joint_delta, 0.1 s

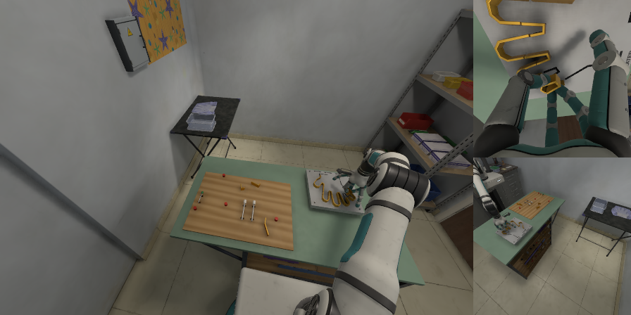R joints 25 63 59 0 58 38, 692 -301 921, 0 0 -100, 45 -89 1, 14, tips 0 -18 146, 89 -29 145, 8 11 146, -9 11 146, -89 -29 145. Torso joints 763. Base. Head 11 44. Camera 24 201 1714, 70 14 -70, 20 -98 0

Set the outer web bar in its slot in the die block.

R499499502500499501486t500522485i500500500m502485493r499481491l500500499 B500500500
